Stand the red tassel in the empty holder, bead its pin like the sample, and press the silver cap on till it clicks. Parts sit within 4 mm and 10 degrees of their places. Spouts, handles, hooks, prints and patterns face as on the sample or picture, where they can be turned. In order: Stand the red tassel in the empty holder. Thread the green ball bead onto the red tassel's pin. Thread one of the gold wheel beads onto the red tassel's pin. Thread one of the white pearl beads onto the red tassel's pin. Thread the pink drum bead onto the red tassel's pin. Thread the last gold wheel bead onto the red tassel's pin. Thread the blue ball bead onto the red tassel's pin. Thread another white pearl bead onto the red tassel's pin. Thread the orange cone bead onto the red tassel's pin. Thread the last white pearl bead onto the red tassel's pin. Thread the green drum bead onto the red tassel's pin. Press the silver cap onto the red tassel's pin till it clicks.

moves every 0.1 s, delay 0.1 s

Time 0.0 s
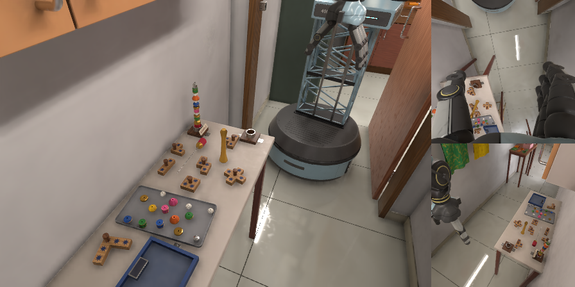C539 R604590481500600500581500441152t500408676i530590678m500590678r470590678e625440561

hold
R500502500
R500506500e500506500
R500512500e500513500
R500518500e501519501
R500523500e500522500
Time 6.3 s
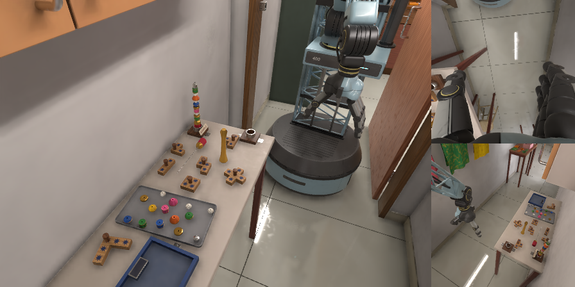C539 R599636447500600500584500445152t500408676i530590678m500590678r470590678e616485528

B500500482
R502500499
hold
hold
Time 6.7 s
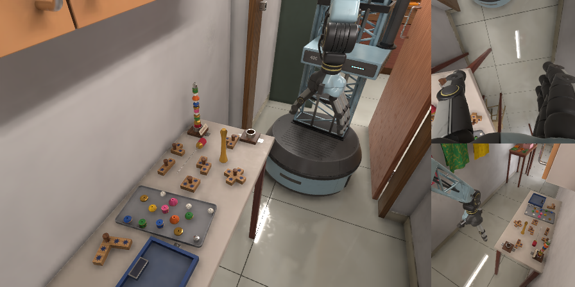C539 R591635450500600499580500440152t500408676i530590678m500590678r470590678e612485531

hold
hold
Ri500506497r500506497
Ri500517492r500517492
Ri500524487r500524487
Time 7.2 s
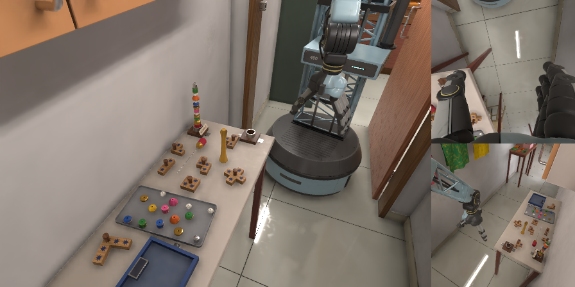C539 R591636450500600500580500440152t500408676i530591678m500590678r470591678e612485530

Ri500526483r500526483
Ri500519486r500519486
hold
hold
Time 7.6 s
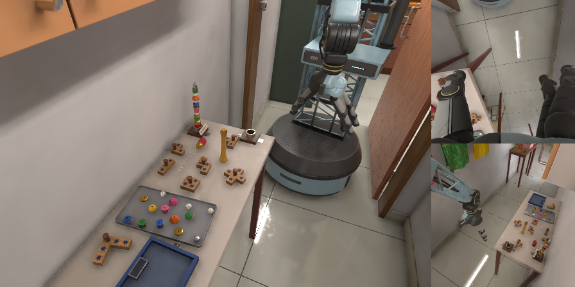C539 R591636450500600500580500440152t500407676i530622659m500590678r470623659e612485530

hold
R490499500t500502500m500499500
R480499499t500505500m500495500
R468498498t500508500m500492500
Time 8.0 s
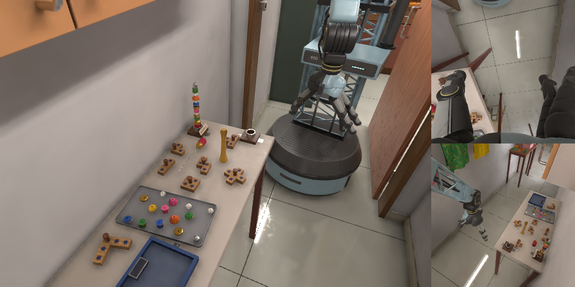C539 R587635450500600500580500441152t500410676i530625657m500588678r470625657e611486530

R463498498500500499500t500510500m500490500
R460497498t500510499m500490499
R459498498500501499500t500509499m500490499
R460498498t500507500m500490500
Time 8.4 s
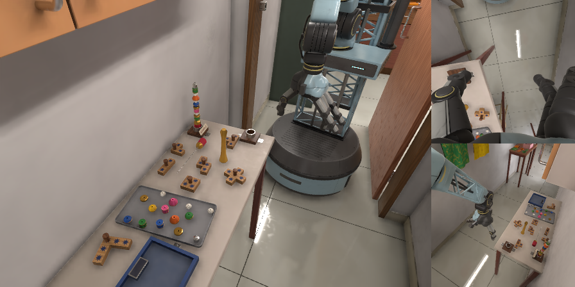C539 R572634449501600500580499440129t500422676i530625657m500574678r470625657e603489530

R460497498501501500500t500506500m500490500
R460497498t500506500m500489500
R460497497t500507500m500489500
R460498498500500499500t500508500m500489500
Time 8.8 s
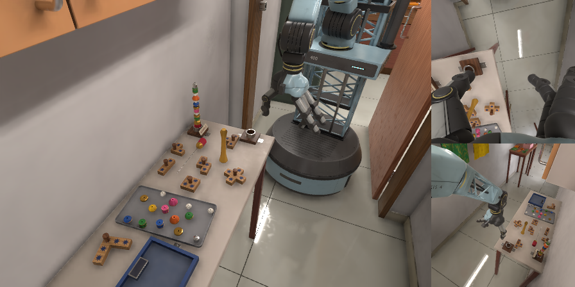C539 R556633448502600501580499440109t500429676i530625657m500561678r470625657e596493529

R460498497t500508499m500489500
R460497497500501499500t500509499m500489500
R460497496t500509500m500488495
R460497496t500509500m500488490
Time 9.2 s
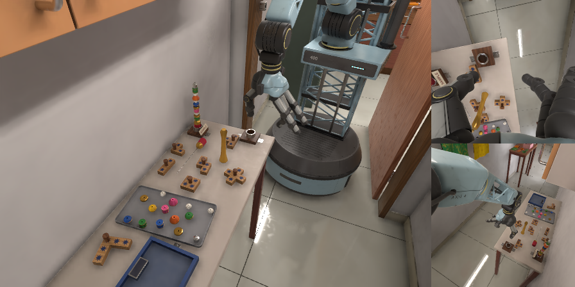C539 R539632447503600501579498439086t500438676i530625657m500547677r470625657e587498528

R460497496501500499500t500509500m500489486
R460496496t500509500m500490487
R460496495t500509498m500491492
R460496496500501500500t500510493m500491497
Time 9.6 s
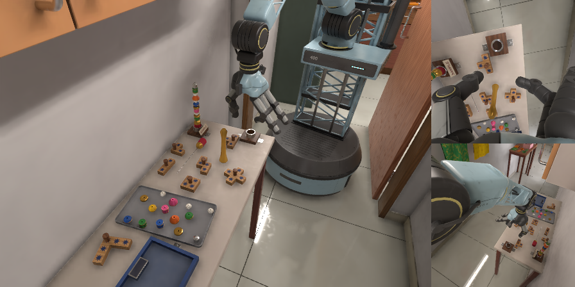C539 R525631445505600502579498439063t500447676i530625657m500534662r470625657e581504527

R460496496t500511488m500497499
R460496495501501499500t500511484m500496499
R460495495t500510488m500498500
R461496495t500509493m500498500
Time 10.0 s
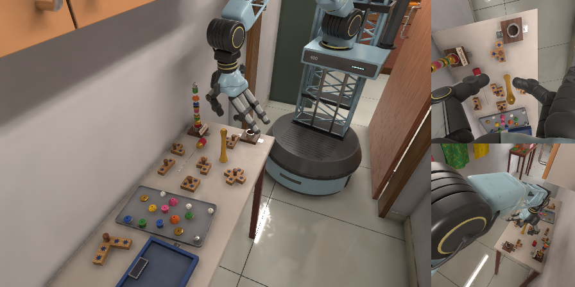C539 R507629443506600503579497438040t500464660i530625657m500527660r470625657e570515524

R461496496500500499500t500507498
R461497498t500496505m500497499
R461498500t500499503i500497503m500491496r500497503
R470499502t500504500i500499500m500501500r500499500
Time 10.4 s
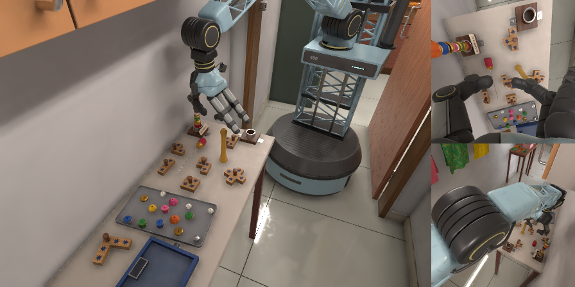C539 R493628442508600503579496438035t500466659i530625657m500525660r470625657e564523522

R480500502i500500499m500503501r500500499
R491501502i500502498r500502498
R496501501t500502499
hold
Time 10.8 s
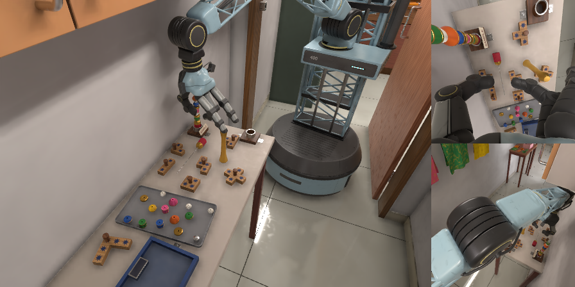C539 R486627443507600503578496438031t500471658i530625657m500526660r470625657e560530521

hold
hold
R498506502
R496514505
R494524507
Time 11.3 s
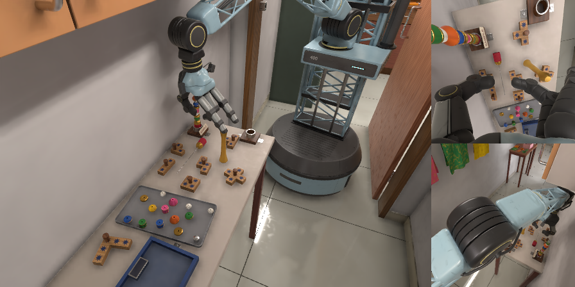C539 R485628443507600503578496438031t500472658i530625657m500526660r470625657e559530521

R495529507
R496532504
R499533501
R500532500
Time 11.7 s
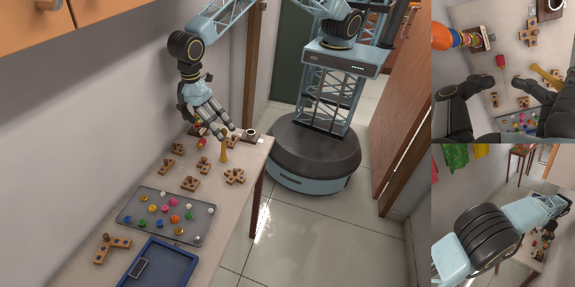C539 R483639446507600503578496438031t500472658i530625657m500526660r470625657e557534521

R501530501
R500524501
R500515501
R500507500
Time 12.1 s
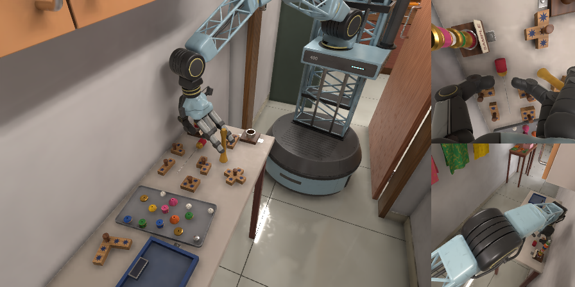C539 R483652446507600503578496438031t500472658i530625657m500526660r470625657e554540519

hold
R500501500
hold
hold
R500505500
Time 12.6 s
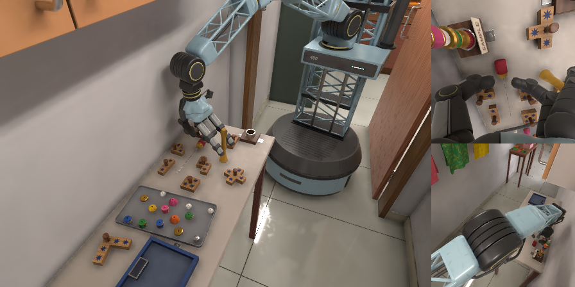C539 R483653446507600503578496438031t500472658i530625657m500526660r470625657e554540519

R500511500
R500517499
R500517499
R501514500
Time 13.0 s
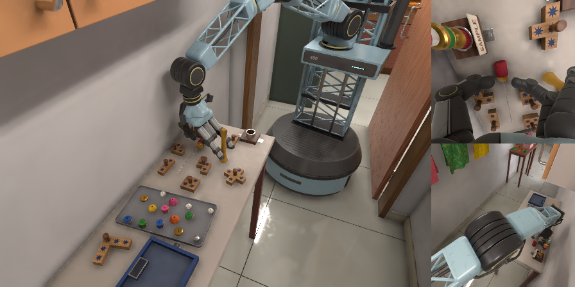C539 R483659446507600503578496438031t500472658i530625657m500526660r470625657e553543518

R501511500
R500506500
hold
hold
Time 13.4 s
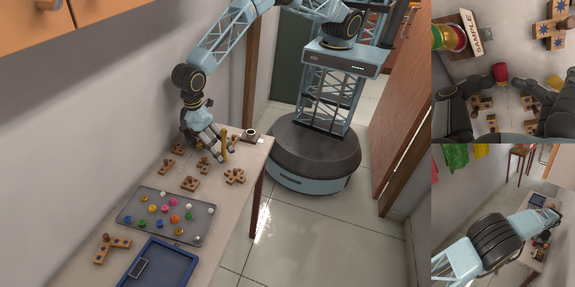C539 R483662445507600503578496438031t500472658i530625657m500526660r470625657e553544518

Rt500502500m500499500
Rt500505500m500495500
hold
Rt500504500m500496501
Rt500503500m500496501
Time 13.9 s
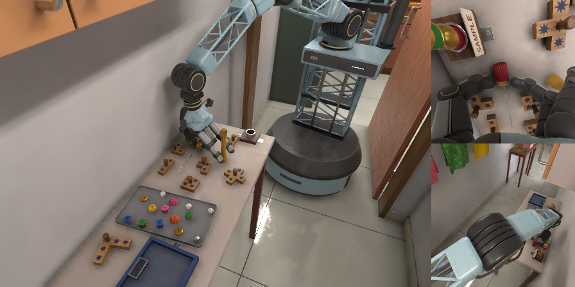C539 R483662446507600503578496438023t500476658i530625657m500522660r470625657e553544518

Rt500503500m500495500
Rt500499499m500498499
Rt500501498i500496504m500496497r500496504
Rt500504497i500493506m500493496r500493506
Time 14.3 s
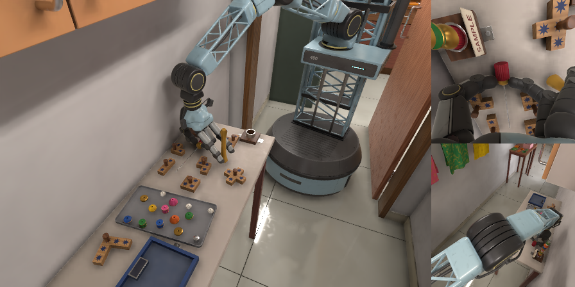C539 R483662446507600503578496438020t500476659i530625657m500520661r470625657e553544518

Rt500505497i500493506m500493496r500493506
Rt500507497i500492506m500491496r500492506
Ri500492506r500492506
Ri500492506m500491497r500492506
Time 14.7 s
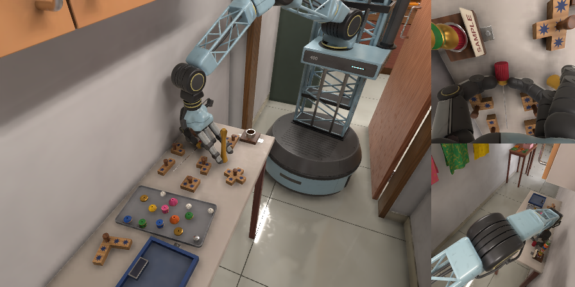C539 R483662446507600503578496438018t500477658i530616664m500518659r470616664e553544518

Ri500492505r500492505
Ri500492505r500492505
Rt500507497i500492505m500491496r500492505
R500495500i500492504r500492504
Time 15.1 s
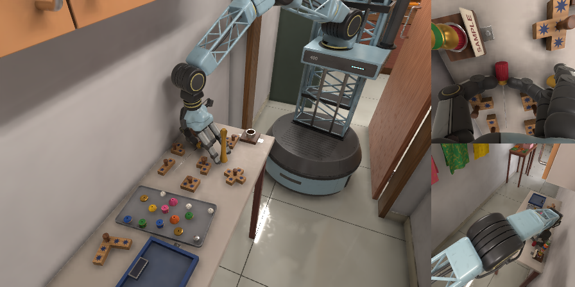C539 R483662446507600503578496438017t500477658i530607670m500517660r470607670e553544518

R500486500
R500474500
R501465500i500495502m500491496r500495502
R500460500
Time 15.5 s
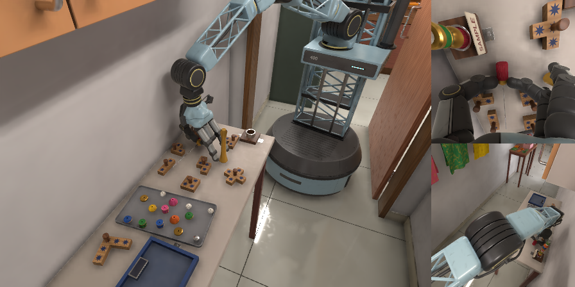C539 R483655446507600503578496438015t500478658i530599674m500517660r470599674e554540519

R500458500
R500458500
R501458500
R503462499498501503500
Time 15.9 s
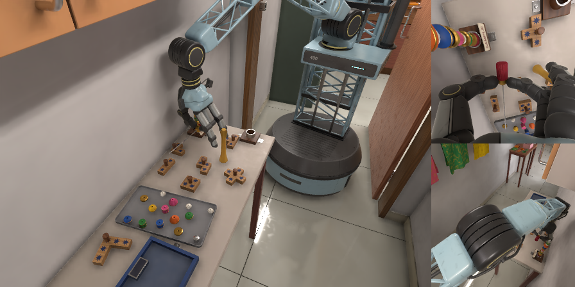C539 R484638446507600503578496438015t500478658i530595676m500517660r470595676e557532522

R507471497492502507500
R512479497488502511500
R514485498486502513500
R516490499486501514500
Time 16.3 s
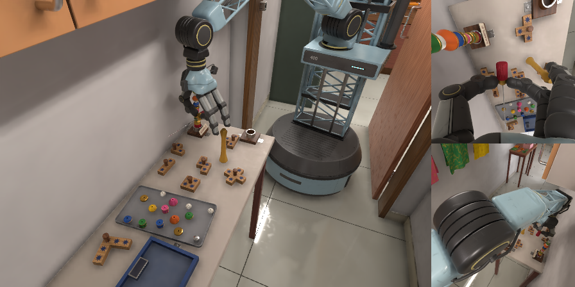C539 R486627444496600491577498437015t500478658i530595676m500516659r470595676e566515530

R517492501486502514500
R519494504486502514500
R521496504485502514500
R523498505485502515500
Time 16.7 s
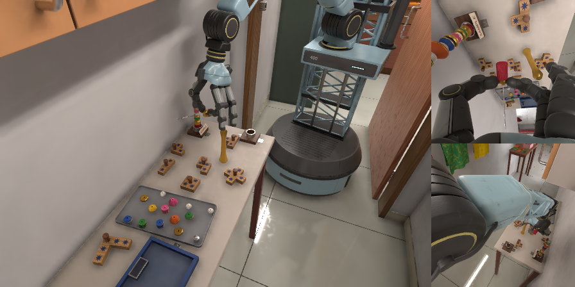C539 R493624444476593473576500435015t500478658i530595676m500516659r470595676e578499538

R523499506485502514500
R525501507486502514500
R525503508486502514500
R526505508485502514500
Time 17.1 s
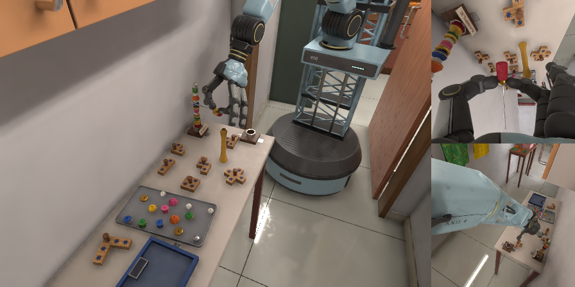C539 R502624446458580456574501432015t500478658i530595676m500516659r470595676e591490538

R526506510485502513500e526494485
R525508511485502513500e516499485
R525508511485502513500
R524510510484503513500
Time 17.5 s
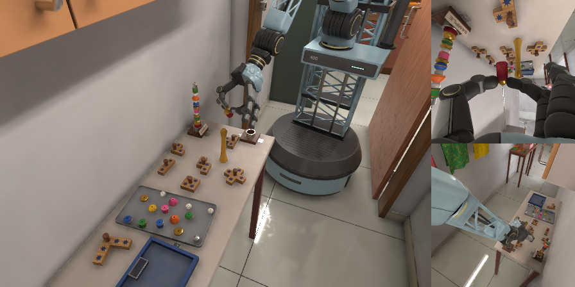C539 R511626449446563444572500430015t500479658i530595676m500516659r470595676e598489534

R523512511484503512500
R523513510484503512500
R522514509484503512500
R521515508483504512500
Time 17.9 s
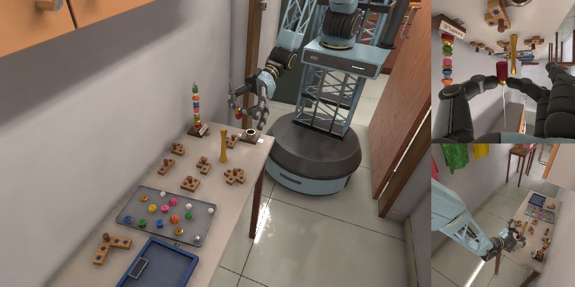C539 R522630454434537434569495428015t500479658i530595676m500516659r470595676e595497522

R519517508482504511500
R518519509484504509500
R517524510489503506500
R515525508494502504500
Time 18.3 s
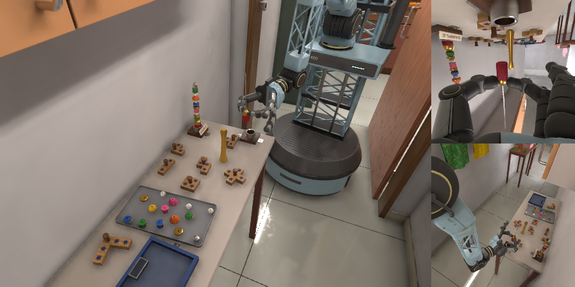C539 R529636459427513433566488426015t500479658i530595676m500516659r470595676e587513508

R510523505e486532482
R505518502
R501512501
R501506499t500507497m500492497
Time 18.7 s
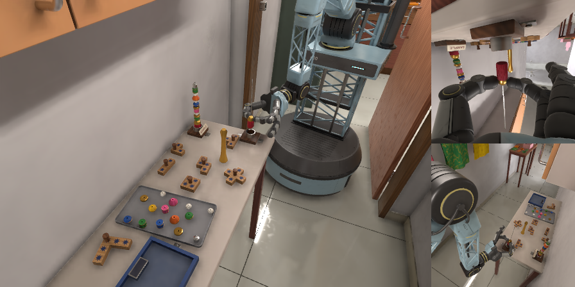C539 R533644461426509434565487425015t500479658i530595676m500516659r470595676e583523503

hold
R500501500499500500500
Rm500490496
hold
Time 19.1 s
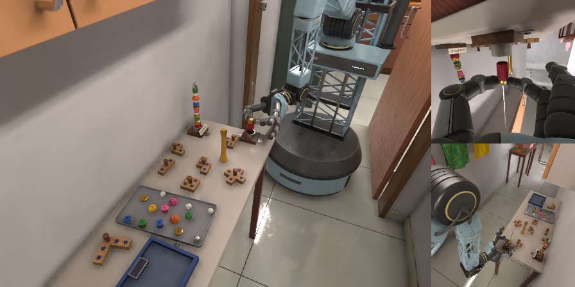C539 R533646461426509433565486425014t500479658i530595676m500517660r470595676e583524502

hold
R501503500501500502500
R502507500501500504500
R502510499
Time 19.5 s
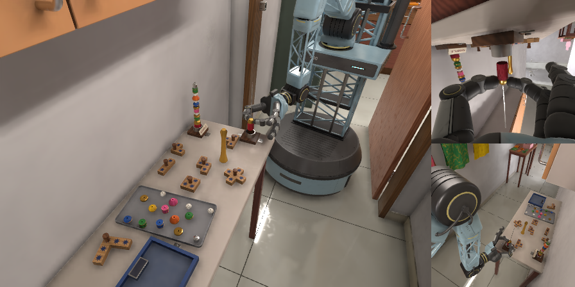C539 R533646461426508434565488425014t500479658i530595676m500517661r470595676e583526501

R501510499500500502500
R500508500
R500508500
R500505500
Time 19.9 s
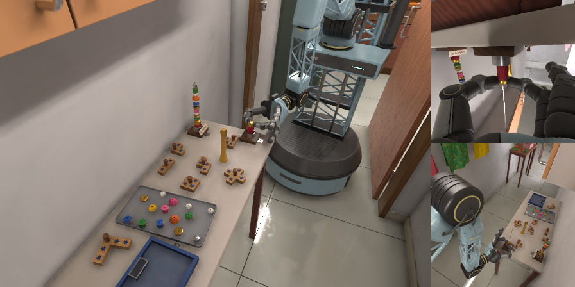C539 R534650460426506433566490425014t500479658i530595676m500517661r470595676e581531498

R500502500
hold
hold
R500503500
R500506500
